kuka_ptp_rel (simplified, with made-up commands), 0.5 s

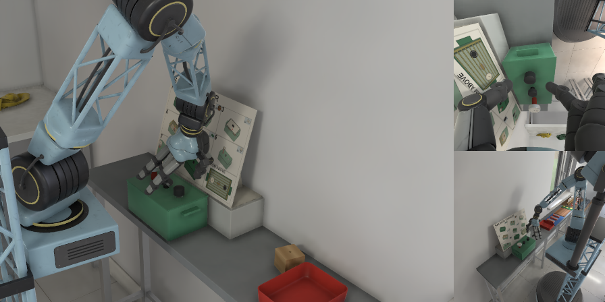R joints 64 33 79 141 -30 29 -140, 464 110 193, 4 33 -94, -100 6 -2, 66, tips 0 -45 176, 30 120 161, 0 44 178, -30 121 160. Torso joints 561. Camera -201 -1145 929, 49 76 -42, 85 -53 3

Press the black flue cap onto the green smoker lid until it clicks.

PTP_REL {A1 7.14, A2 0.59, A3 5.35, A4 -0.43, A5 1.58, A6 3.96, A7 -3.21}
GRIP(74.7)
SET_index({index_x 0.0, index_y 0.9, index_z -0.8})
SET_ring({ring_x 0.0, ring_y -0.3, ring_z 0.0})
